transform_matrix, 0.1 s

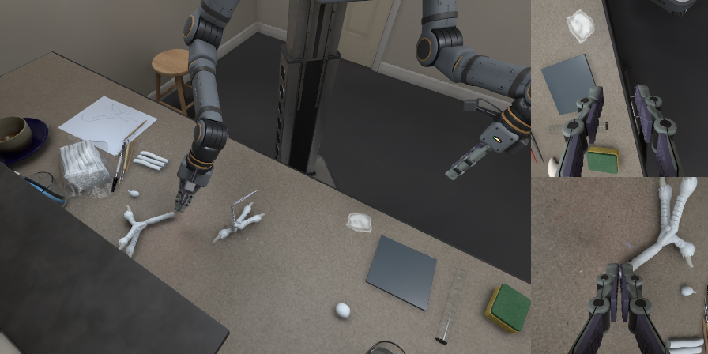R 413 -518 835, 18 -47 -86, -36 -85 39, 1. L 543 160 977, -5 -29 -95, -53 82 -22, 36. Camera 911 -409 1535, -61 15 -78, 21 98 2
right matrix: 0.915 -0.361 0.181 0.413 -0.242 -0.848 -0.472 -0.518 0.324 0.388 -0.863 0.835; gripper: 0.001
left matrix: -0.849 -0.526 -0.053 0.543 -0.491 0.821 -0.293 0.160 0.198 -0.223 -0.955 0.977; gripper: 0.036

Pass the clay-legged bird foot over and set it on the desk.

right matrix: 0.915 -0.361 0.181 0.427 -0.241 -0.848 -0.471 -0.521 0.323 0.388 -0.863 0.845; gripper: 0.000
left matrix: -0.849 -0.526 -0.053 0.543 -0.490 0.821 -0.293 0.160 0.197 -0.223 -0.955 0.977
